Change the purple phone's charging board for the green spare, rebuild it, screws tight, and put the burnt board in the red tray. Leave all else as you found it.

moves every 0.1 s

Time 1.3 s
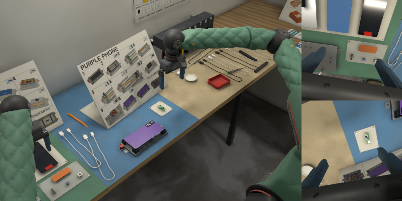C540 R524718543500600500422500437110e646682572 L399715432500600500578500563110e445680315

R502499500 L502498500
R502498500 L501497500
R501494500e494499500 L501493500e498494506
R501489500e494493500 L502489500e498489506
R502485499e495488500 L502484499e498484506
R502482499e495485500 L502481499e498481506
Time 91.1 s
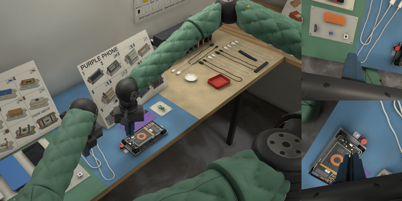C540 R479733478500600500400500499008e578628541 L443717438489599511573500569000e449643307

R502498499500558500500
R502498499500558500500
R503500499500558501500e494498494
R502499500500559501500
R502498499500558500500
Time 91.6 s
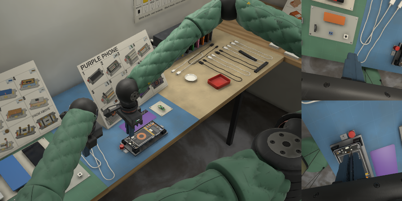C540 R479733477500600500449500586008e577623539 L444717438489599511573500569000e449643307

R502498499500557500500
R501498499500558500500e492496492
R501498499500558501500
R501498499500558501500
R502499499500558500500
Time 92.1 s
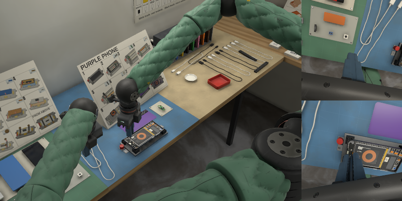C540 R479733477500600500547500588008e576618537 L443717438489599511573500569000e449643307

R501499499500559500500e491495490
R500498499500558500500
R500498499500558500500
R501498500500558500500e491493489
R501498500500558500500
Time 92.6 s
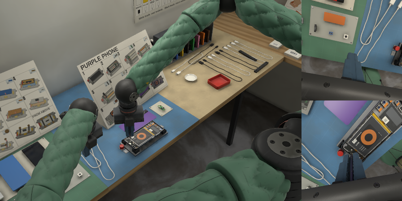C540 R479733477500600500600500503008e573612533 L443717438489599511573500569000e449643307

R501498500500553501500
R501501500500528500500
R501502501500498500500
R502502500500476500500
R502502500500465500500
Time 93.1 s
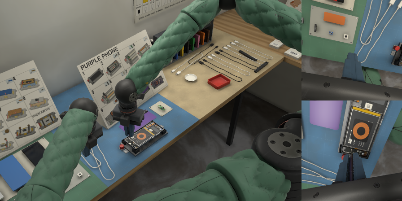C540 R479733477500600500596500473008e572610531 L444717437489599511573500569000e449643307

R502502500500461500500
R502502500500461500500
R502502500500460500500
R502502500500463500500e498516502
R502502500500475500500
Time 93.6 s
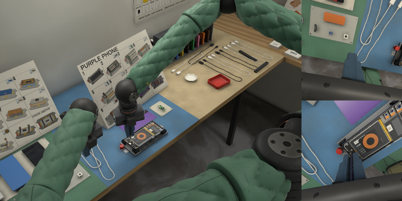C540 R479733477500600500592500539008e574615534 L444717438489599511573500569000e449643307

R502502500
hold
hold
R502502500500496500500
R502502500500478500500
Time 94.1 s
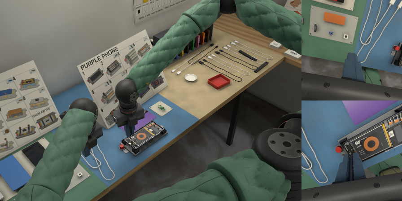C540 R479733477500600501588500548008e574615534 L444717437489599511573500569000e449643307

R502503501500459500500
R503503501499448500500
R503503501499446500500e500519504
R502503501500445500500
R502503501501445500500
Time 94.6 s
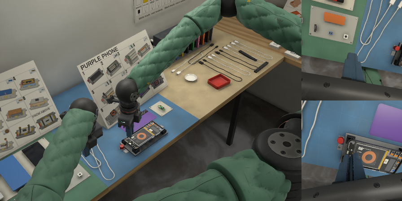C540 R479733477500600500523500597008e576620537 L444717438489599511573500569000e449643307

R502503501500446500500
R502503501500447500500
R502503501500446500500e497516500
R501503501500446500500
R501503501500445500500
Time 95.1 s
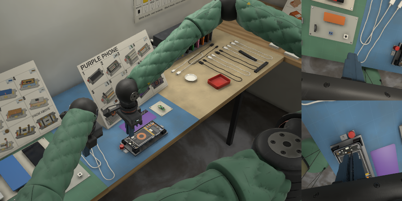C540 R479733477500600500442500581008e577625539 L444717438489599511573500569000e449643307

R501503501500448500500
R501503501500461500500
R502503501500474500500
R502503500501480500500e496507497
R502503500501481500500
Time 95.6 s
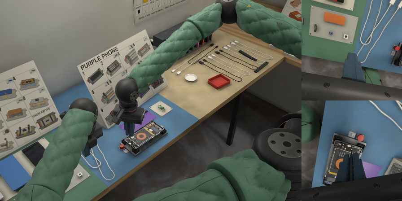C540 R479733477500600500402500521008e578628541 L444717438489599511573500569000e449643307

R502503500501482500500
R502503501500480500500
R501503501500468500500
R501503500500454500500e495512497
R501503500501447500500
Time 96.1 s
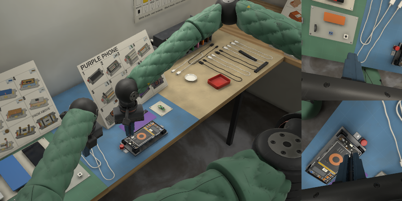C540 R479733477500600500404500472008e578629541 L444717438489599511573500569000e449643307

R501503500501448500500
R501503500500460500500
R502499500500512500500
hold
hold
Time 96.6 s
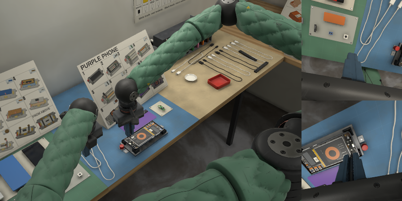C540 R479733477500600500415500447008e578630541 L443717438489599511573500569000e449643307

hold
hold
hold
R501499500500485500500e495505496
R501499499500471500500
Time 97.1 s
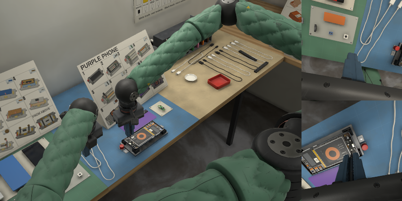C540 R479733477500600500419500442008e578630541 L444717438489599511573500569000e449643307

R501499499500466500500
R501499499500468500500
R500499499500473500500
R500499499500477500500
R500499499500482501500
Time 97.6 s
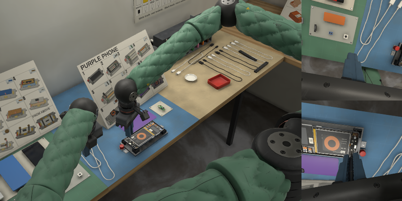C540 R479733477500600500460501409008e578631541 L444717438489599511573500569000e449643307

R499498498499485501500
R499498498499488501500
R498498498500490501500
R497496497
R497495497499498502500
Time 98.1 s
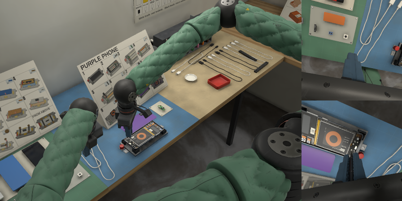C540 R478733477502600501479501402008e578632541 L444717438489599511573500569000e449643307

R497495497
hold
hold
hold
hold
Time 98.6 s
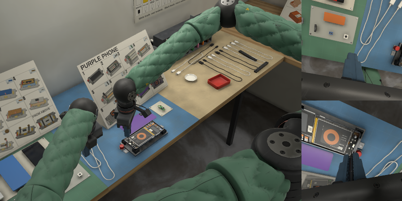C540 R477732476499600500479500402008e578632541 L444717438489599511573500569000e449643307

R503499499500523500500e493500494
R505499499500545499500
R506498499500554500500
R506499499500555500500
R506499499500556500500e496498496
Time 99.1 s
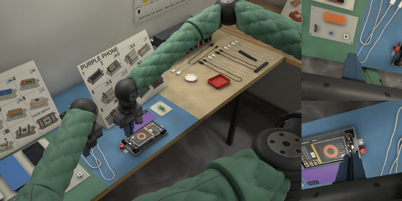C540 R479732476500600500421500439008e578629541 L443717437489599511573500569000e449643307

R507499498500555500500
R507499498500556500500
R506498498500555500500
R506499498500555500500
R506499498500554500500e495496495
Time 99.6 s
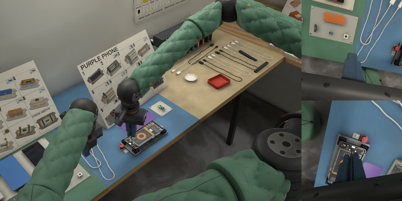C540 R481732475500600500405500532008e578626540 L444717438489599511573500569000e449643307

R506499498500556500500e495496495
R504498498500556501500e495496495
R503499498500557501500
R502498499500559500500
R501499499500558500500
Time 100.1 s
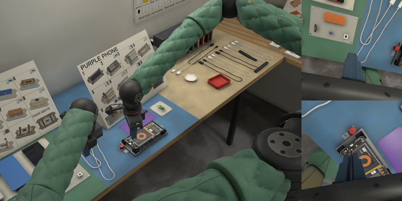C540 R483732474500600500468500595008e577621539 L444717438489599511573500569000e449643307

R501498499500558500500e492497492
R501498499500557500500
R501497500500558500500
R501499499500558500500e492495491
R501498499500558500500
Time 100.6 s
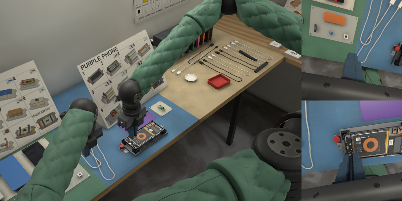C540 R482732474500600500566500576008e575616536 L443717437489599511573500569000e449643307

R501498499500558500500
R501498500500558500500
R501498500500558500500
R500498500500558500500e490491487
R501499500500545500500
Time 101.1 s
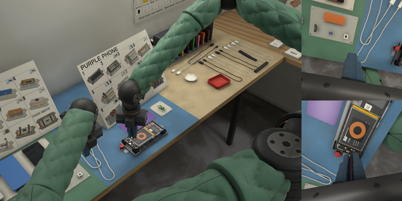C540 R482733474500600500596500472008e573609532 L444717438489599511573500569000e449643307

R501498499500524500500
hold
hold
hold
hold
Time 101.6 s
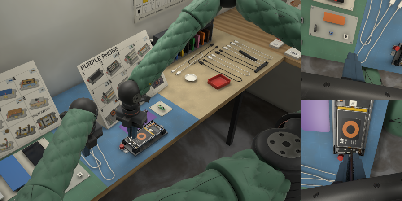C540 R482732474500600500588500453008e572607530 L444717438489599511573500569000e449643307

R501500500501492500500
R501501500501483500500
R502500500500473500500
R502499500500466501500
R502499500500462501500
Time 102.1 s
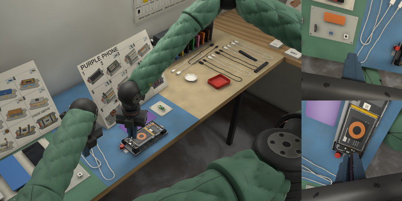C540 R482733474501600500598499479008e573610532 L443717437489599511573500569000e449643307

R503499500500461500500
R502499500500462500500
R503499500500464500500
R502499500500477500500
hold
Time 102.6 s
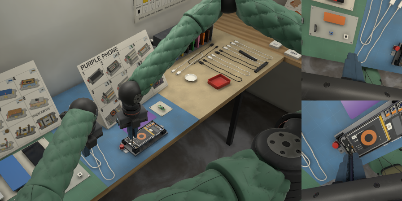C540 R482733474499600500589501545008e575615535 L443717437489599511573500569000e449643307

hold
R503499500501500500500
hold
hold
R502498500
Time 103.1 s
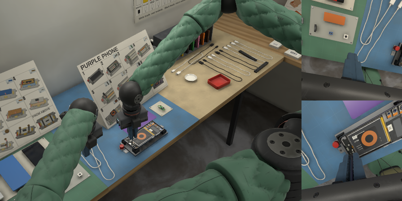C540 R482733474499600500588501547008e575615535 L443717437489599511573500569000e449643307

R501498500
R501497500
R501497500500502499500
R502497500500508500500
R503498500500516500500
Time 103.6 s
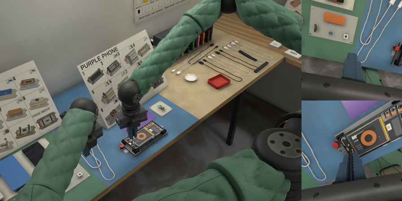C540 R482733474500600500590500543008e575615535 L444717438489599511573500569000e449643307

R503498500500526500500
R501498500500534500500e493497492
R500498500500538501500
R500498500500538501500
R502498499500539500500
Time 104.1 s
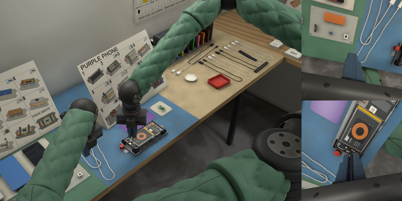C540 R482733474500600500600500493008e574610532 L443717437489599511573500569000e449643307

R501498500500535500500
R501499500500515500500
R502501500500493500500
R502501500500475500500
R502499500500466500500
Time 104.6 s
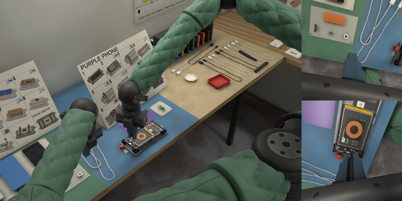C540 R482733474500600500594500467008e573610532 L443717437489599511573500569000e449643307

R502499500500462500500
R502499500500461500500
R502500500500460500500e499514503
R502500500500463500500
R502500500500477500500
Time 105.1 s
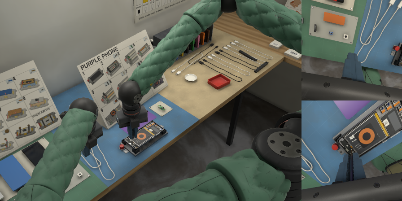C540 R482733474500600500592500539008e575614535 L444717438489599511573500569000e449643307

hold
hold
R502499499
hold
hold
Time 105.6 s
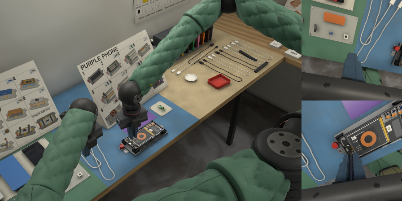C540 R482733474500600500589500546008e575615535 L443717438489599511573500569000e449643307

hold
R502498500
R502497500
R502496500500501500500
R501496499500507500500
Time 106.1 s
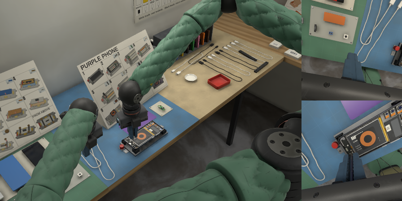C540 R482733474500600500589500545008e575614535 L444717438489599511573500569000e449643307

R501497499500516500500
R501498499500527500500
R501498500500535501500
R501498500500538501500
R501498500500539500500
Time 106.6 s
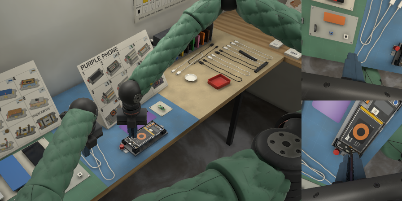C540 R482732474500600500600500492008e574611533 L443717438489599511573500569000e449643307

R501499500500539500500
R501499500500535500500e491497490
R501499499500515500500
R501500499500492500500
R502501500500475500500
